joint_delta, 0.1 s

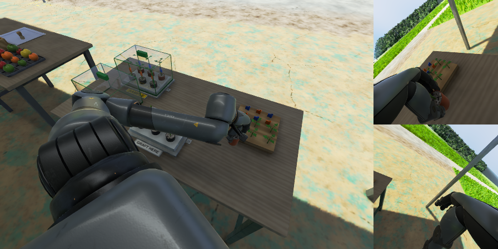R joints 59 93 -17 118 91 -93 44, 514 -304 1319, 0 0 -100, 100 0 0, 96, tips 17 -13 122, 29 106 123, 6 107 125, -18 107 121. L joints 2 68 -28 136 25 -68 59, 474 240 933, 0 0 -100, -100 0 0, 32, tips 17 -20 123, 25 -68 125, 6 -69 125, -13 -42 57. Torso joints 695. Base. Head 52 50. Camera 98 60 1446, 40 50 -77, 78 -62 0

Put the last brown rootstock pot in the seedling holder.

R500500500500500500500500 L392577624502573578464486t501489498i500506499m500507498r500501500 B500500500
